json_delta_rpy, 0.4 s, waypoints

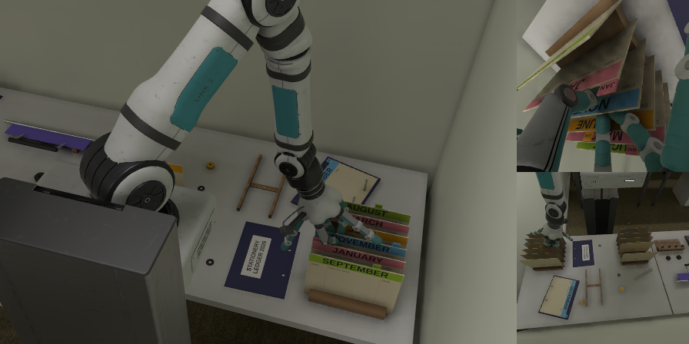R 358 -322 150, 6 -42 -91, 100 4 5, 16, tips 0 -16 146, 113 -37 129, 9 12 147, -9 13 147, -106 -35 136. Base. Camera -487 -351 1135, 70 18 -69, 27 -96 2

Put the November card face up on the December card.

{"arm": {"position": {"x": -0.3, "y": 0.1, "z": -1.0}, "grip": 0.04, "thumb": {"thumb_x": 0.0, "thumb_y": 5.0, "thumb_z": 0.0}, "index": {"index_x": 0.4, "index_y": -0.4, "index_z": -0.5}, "middle": {"middle_x": -2.1, "middle_y": -3.2, "middle_z": 0.6}, "ring": {"ring_x": 3.0, "ring_y": -4.1, "ring_z": 0.0}, "little": {"little_x": -7.0, "little_y": -2.0, "little_z": -7.0}}}
